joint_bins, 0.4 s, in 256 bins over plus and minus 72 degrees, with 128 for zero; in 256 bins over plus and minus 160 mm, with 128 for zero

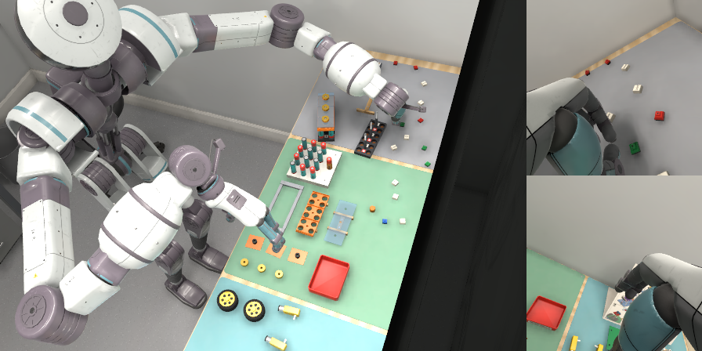R joints 101 48 -66 126 -120 97 -110, 629 -121 408, 0 0 -100, 100 0 0, 119, tips 21 -14 152, 30 130 154, 6 130 155. L joints 66 58 -58 77 40 -102 124, 676 642 42, 0 0 -100, 34 -94 0, 0, tips 24 -45 134, 27 -71 135, 9 -55 93. Torso joints 514. Base. Camera 1128 -562 1558, -40 42 -82, 83 54 -14

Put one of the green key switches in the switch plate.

128 128 128 128 128 128 128 255 128 128 128 128 128 128 128 128 128 128 127 128 127 127 129 128 0 128 128 128 128 128 128 128 128 128 128 128 128 128
